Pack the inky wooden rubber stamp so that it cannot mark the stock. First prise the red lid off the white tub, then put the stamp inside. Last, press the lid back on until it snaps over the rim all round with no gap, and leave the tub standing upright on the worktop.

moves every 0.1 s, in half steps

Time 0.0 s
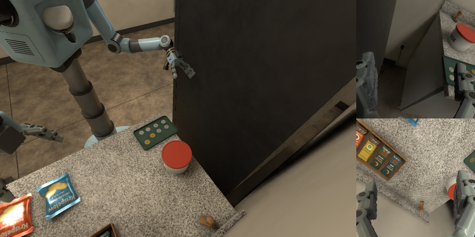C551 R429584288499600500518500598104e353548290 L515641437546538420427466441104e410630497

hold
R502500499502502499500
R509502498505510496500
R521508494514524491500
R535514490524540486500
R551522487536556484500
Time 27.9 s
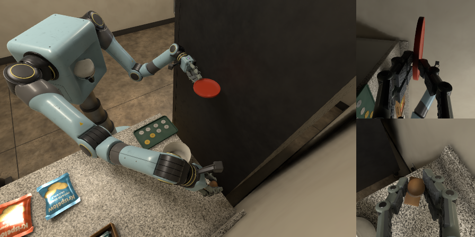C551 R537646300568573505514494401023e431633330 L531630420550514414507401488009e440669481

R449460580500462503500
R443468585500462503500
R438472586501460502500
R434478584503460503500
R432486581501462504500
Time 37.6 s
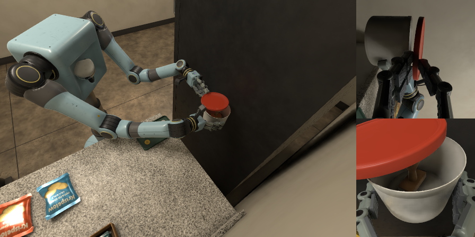C551 R550656383578529555557501418101e429659365 L541639404550501414502400500009e439667471

L516516472497500497500
L512510480
L509506485501500502500
L504500489505500503500
L502498493511500507500
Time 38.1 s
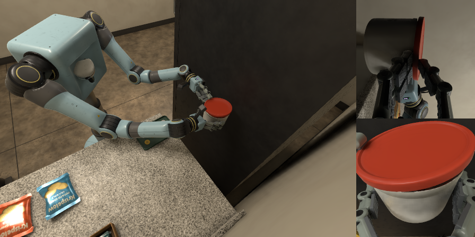C551 R550656383578529555557501418101e429659365 L544642399550502413502400499009e441664468

L500498497511500507500
L500498500507500505500
hold
hold
hold
L499498498500500500512
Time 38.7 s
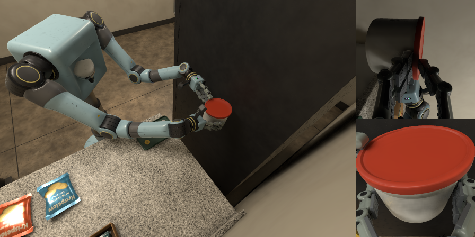C551 R550656383578529555557501418101e429659365 L544642398550508414506400494009e442663467

hold
hold
hold
L493500508
L485500525
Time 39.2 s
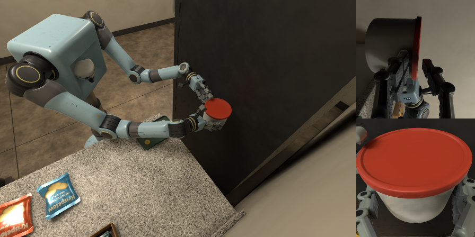C551 R550656383578529555557501418101e429659365 L544642399550508414506400494022e442663467

L481500531
L488498520
hold
hold
hold
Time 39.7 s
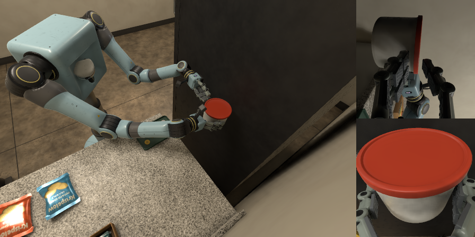C551 R550656383578529555557501418101e429659365 L542642403550508414506400494021e440666470

R488490476500494500500 L491492515500500500538
R474482449500490500500 L481486531
R460478422499486498500 L471478547
R451484414499484498500 L464472555
R446496410500482500500 L464470560
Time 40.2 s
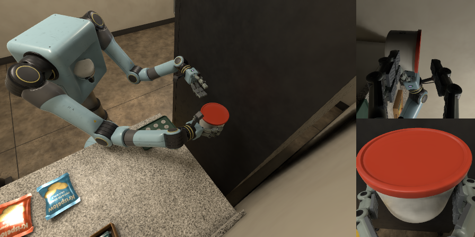C551 R543653370573529561564500423101e427658353 L537638411550508414506400494054e438669475

R442506413500482500500 L465472559
R439518415500482500500 L471476550
R436524418500482500500 L476480537
R432530422500482500500 L486488521
R430534426500482500500 L495494509
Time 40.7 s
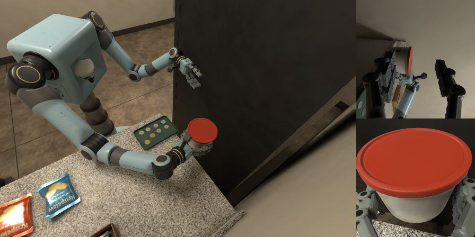C551 R528658350563529572575500434101e419657336 L531633422550508414506400494059e436672484

R426538431500480500500
R423540436500480500500
R418538440500480500500
R419538447500480500500
R437536461501484502500
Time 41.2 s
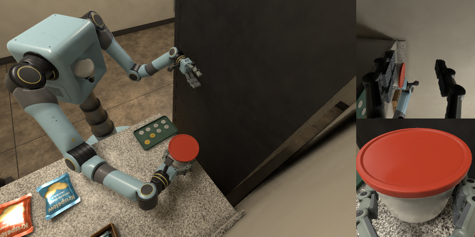C551 R508667334550529581585500447101e410656325 L531633422550508414506400494060e436672484

R461532477501490502500
R484522493500494500500
R493514498500498500510
hold
hold
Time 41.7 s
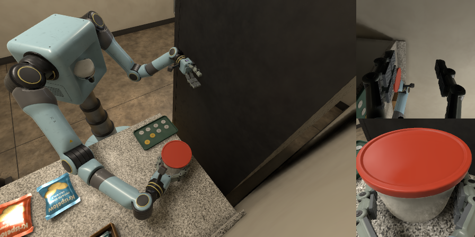C551 R503672331546529584587500452104e408655323 L531633422550508414506400494059e436672484

hold
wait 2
R491494486
R482488471
R472482453
R468476444498500501460
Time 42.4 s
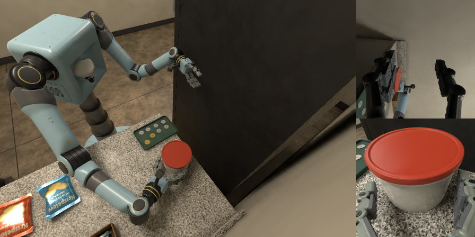C551 R500671326546529584587500451104e407654320 L531633422550508414506400494059e436672484

R471452441491506508460
R474428449483514514460
R478418466478520518460
R481426482478522520460
R487436500476522522460
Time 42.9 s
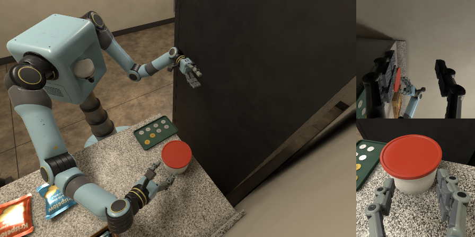C551 R494655315552546572581503441056e398649311 L530633422550508414506400494059e436672484

R492446512476522522500
R496452524476522522500
R498458530476522522500
R500462536476520522500
R502466537478520520500
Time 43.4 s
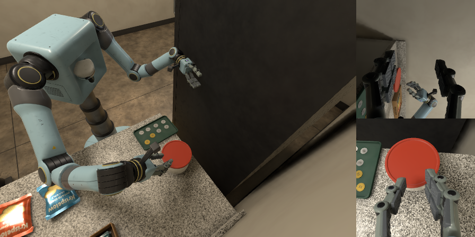C551 R493643321552569550567503426030e400647310 L531633422550508414506400494059e436672484

R502472532480518516500
R502478524484514513500
R501486514492508506500
hold
hold
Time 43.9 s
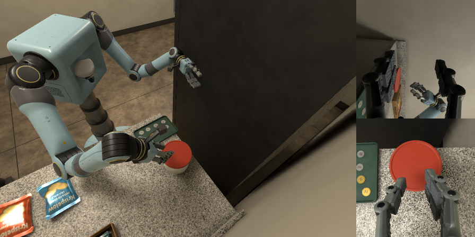C551 R494639326550579536558500419030e408648316 L531633422550508414506400494059e436672484

hold
hold
hold
R500502500
hold
hold
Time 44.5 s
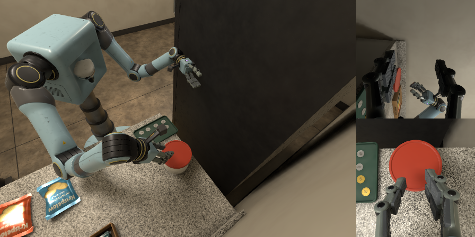C551 R494639326550578536559500419030e408648316 L531633422550508414506400494059e436672484

hold
R514510514498500501470
R530522527
R544534542
R548540543
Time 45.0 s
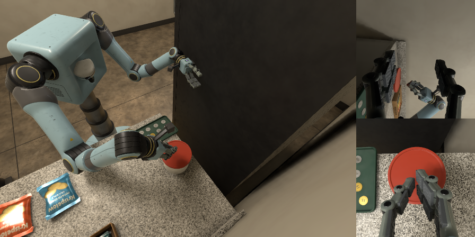C551 R500644331550579536559500419000e413650322 L531633422550508414506400494059e436672484

R543544540
R532544530
R518542516
R507538505
R500530500
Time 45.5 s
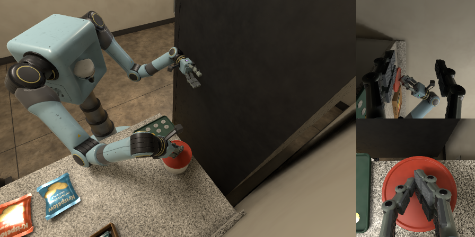C551 R506654336550579536559499419000e416655331 L530633422550508414506400494059e436672484

R497530500
R498538501
R500546500
R500544500
hold
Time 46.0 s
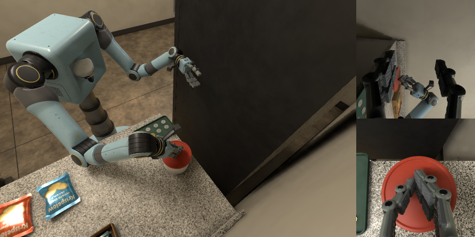C551 R506654336552578535559497419000e414656330 L530633423550508414506400494059e436672484

R500544500503500507500
hold
hold
R500512500 L505502496502500499540
R499478498503500507540 L505502496502500499540
R491448492504498502540 L502500496500500500540
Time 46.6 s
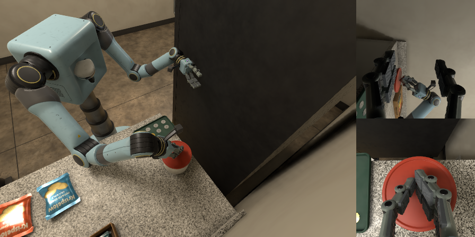C551 R506652336550579536559500419004e416655330 L531634422550508414505400494059e436673484

R476424483505498496540 L497496500500500500540
R457430466505498493540 L496496501500500500540
R444446453508496491540 L500500500500500500536
R438456445510494490540
R436458446510494490540
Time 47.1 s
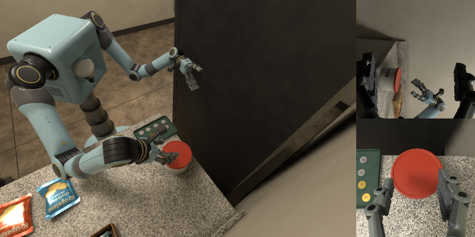C551 R494637326554573542561500421072e407648316 L531633422550508414505400494103e436672484

R446462456508496491539
R461474467505496493500 L498500501
R481486482
R492494493
hold
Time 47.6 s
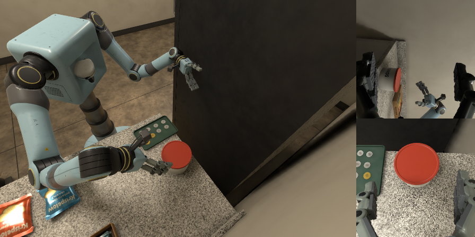C551 R488633320556570545563500422104e395643305 L531633422550508414505400494103e436672484

hold
hold
hold
hold
hold
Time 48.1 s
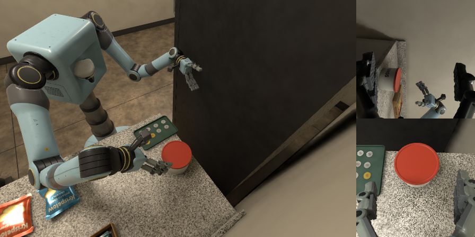C551 R488633320556570545563500422104e395643305 L531633422550508414505400494103e436672484

hold
hold
hold
hold
hold
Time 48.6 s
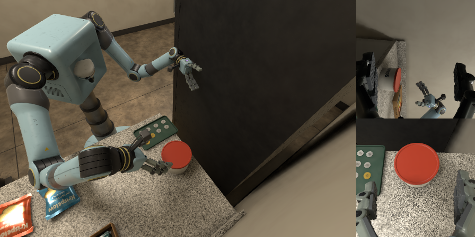C551 R488633320556570545563500422104e395643305 L531633422550508414505400494103e436672484

done
